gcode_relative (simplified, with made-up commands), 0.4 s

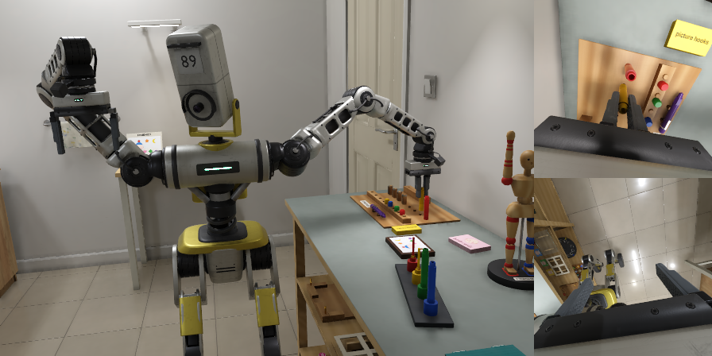R 282 -289 398, 0 0 -100, 0 -100 0, 110. L -112 708 89, 0 0 -100, -1 -100 0, 15. Base. Camera 1336 -9 559, -96 11 -24, 13 99 -5

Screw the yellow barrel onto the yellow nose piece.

T2 G91 G1 X64.8 Y25.9 Z47.3 A0.0 B0.2 C-2.9 S5.2
